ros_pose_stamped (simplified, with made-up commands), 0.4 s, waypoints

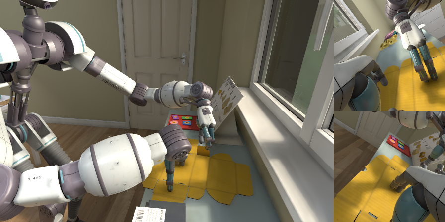R 729 -73 820, 1 3 -100, -1 100 3, 119, tips 23 -13 151, 30 130 154, 6 131 154. L 824 79 878, 10 -20 -98, -39 89 -22, 37, tips 23 -19 142, 23 -98 144, 8 -54 93. Base. Camera 858 -682 1346, -24 89 -39, 96 27 1
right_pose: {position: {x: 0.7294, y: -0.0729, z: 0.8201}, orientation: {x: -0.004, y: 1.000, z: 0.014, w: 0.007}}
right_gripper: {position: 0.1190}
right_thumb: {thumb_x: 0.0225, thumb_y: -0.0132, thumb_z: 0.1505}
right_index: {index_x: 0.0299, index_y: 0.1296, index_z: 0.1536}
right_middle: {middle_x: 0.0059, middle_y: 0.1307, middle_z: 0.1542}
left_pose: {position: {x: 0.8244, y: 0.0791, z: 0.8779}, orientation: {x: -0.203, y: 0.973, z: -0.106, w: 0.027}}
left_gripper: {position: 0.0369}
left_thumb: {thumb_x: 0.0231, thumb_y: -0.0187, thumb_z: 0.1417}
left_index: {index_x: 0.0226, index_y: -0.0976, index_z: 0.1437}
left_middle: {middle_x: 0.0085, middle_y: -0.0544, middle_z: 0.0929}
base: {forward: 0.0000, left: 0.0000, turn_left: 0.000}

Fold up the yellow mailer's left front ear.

right_pose: {position: {x: 0.7286, y: -0.0728, z: 0.7998}, orientation: {x: 0.001, y: 1.000, z: -0.001, w: -0.001}}
right_gripper: {position: 0.1079}
right_thumb: {thumb_x: 0.0246, thumb_y: -0.0092, thumb_z: 0.1515}
right_index: {index_x: 0.0300, index_y: 0.1295, index_z: 0.1536}
right_middle: {middle_x: 0.0038, middle_y: 0.1297, middle_z: 0.1552}
left_pose: {position: {x: 0.7765, y: 0.1101, z: 0.8796}, orientation: {x: -0.183, y: 0.977, z: -0.105, w: 0.019}}
left_gripper: {position: 0.0366}
left_thumb: {thumb_x: 0.0225, thumb_y: -0.0189, thumb_z: 0.1419}
left_index: {index_x: 0.0226, index_y: -0.0982, index_z: 0.1434}
left_middle: {middle_x: 0.0084, middle_y: -0.0544, middle_z: 0.0928}
